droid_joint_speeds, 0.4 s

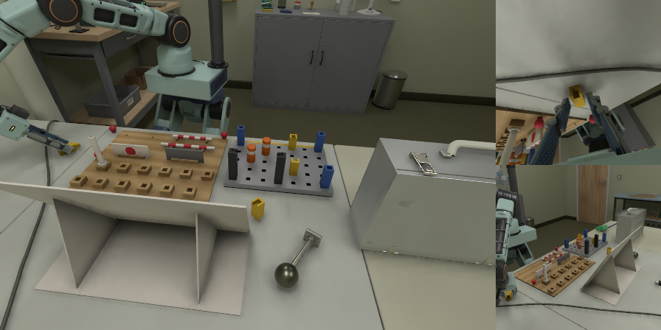R joints 20 67 -19 63 14 91 -9, 434 -234 33, -53 30 -79, -49 -87 0, 40. Torso joints 280. Base. Camera 961 534 533, -76 -18 -63, -26 97 3

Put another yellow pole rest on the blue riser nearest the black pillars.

[0.00, 0.02, 0.00, -0.02, 0.00, 0.00, 0.00, 0.91, 0.000, 0.000, 0.000, 0.000]
